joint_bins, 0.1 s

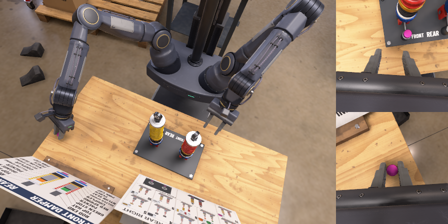R joints 36 48 36 74 -72 45 43, 657 -400 19, 47 -17 -87, -34 -94 0, 23. L joints 27 -4 35 128 -26 32 10, 399 197 131, 45 -10 -89, -22 -98 0, 42. Torso joints 374. Base. Camera 799 99 916, -45 -11 -89, -39 92 8

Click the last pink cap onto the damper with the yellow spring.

129 121 128 137 128 127 133 26 127 120 115 118 147 143 97 97 128 128 128 128
